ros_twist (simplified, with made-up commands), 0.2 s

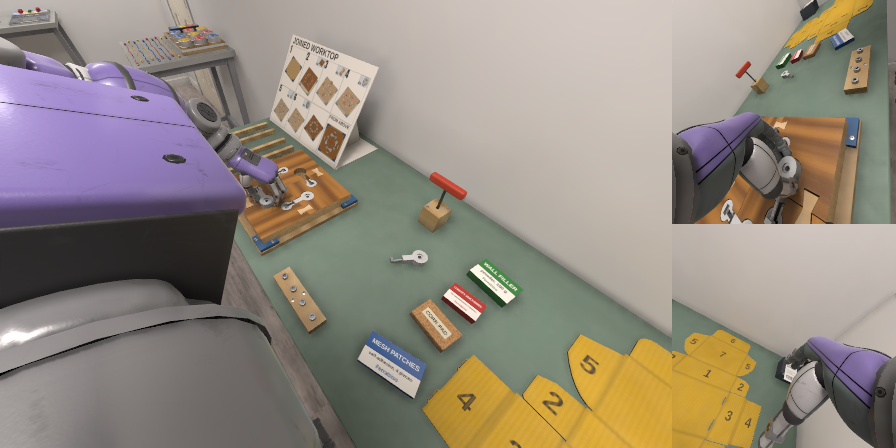R 277 -417 400, 0 0 -100, 99 -17 0, 96, tips 15 -12 123, 21 106 124, 4 106 125, -13 107 122. L 258 546 56, 4 5 -100, -73 68 1, 29, tips 15 -22 124, 23 -66 125, 6 -66 125, -10 -43 55. Base. Head 53 49. Camera 114 62 505, 39 52 -76, 80 -60 0

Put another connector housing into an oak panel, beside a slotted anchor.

right_twist: {linear: {x: 0.000, y: 0.000, z: 0.000}, angular: {x: 0.00, y: 0.00, z: 0.00}}
right_gripper: {position: 0.096}
right_thumb: {thumb_x: 0.000, thumb_y: 0.000, thumb_z: 0.000}
right_index: {index_x: 0.000, index_y: 0.000, index_z: 0.000}
right_middle: {middle_x: 0.000, middle_y: 0.000, middle_z: 0.000}
right_ring: {ring_x: 0.000, ring_y: 0.000, ring_z: 0.000}
left_twist: {linear: {x: 0.001, y: 0.000, z: 0.003}, angular: {x: 0.00, y: 0.00, z: 0.00}}
left_gripper: {position: 0.031}
left_thumb: {thumb_x: 0.000, thumb_y: 0.017, thumb_z: 0.003}
left_index: {index_x: 0.001, index_y: -0.016, index_z: 0.002}
left_middle: {middle_x: 0.000, middle_y: -0.021, middle_z: 0.004}
left_ring: {ring_x: 0.000, ring_y: 0.000, ring_z: 0.000}
cmd_vel: {linear: {x: 0.000, y: 0.000}, angular: {z: 0.00}}
head: {pan: 0.00, tilt: 0.00}
